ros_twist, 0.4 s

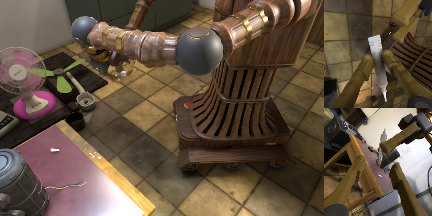R 502 108 572, 1 100 6, 80 -5 60, 47. L 507 193 599, -21 -39 -90, -39 -80 45, 19. Camera 382 842 1054, -2 -73 -69, -100 3 0

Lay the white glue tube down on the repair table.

right_twist: {linear: {x: -0.002, y: -0.034, z: -0.001}, angular: {x: 0.00, y: 0.00, z: 0.00}}
right_gripper: {position: 0.050}
left_twist: {linear: {x: 0.120, y: 0.195, z: -0.052}, angular: {x: 0.43, y: -0.57, z: 0.70}}
left_gripper: {position: 0.013}
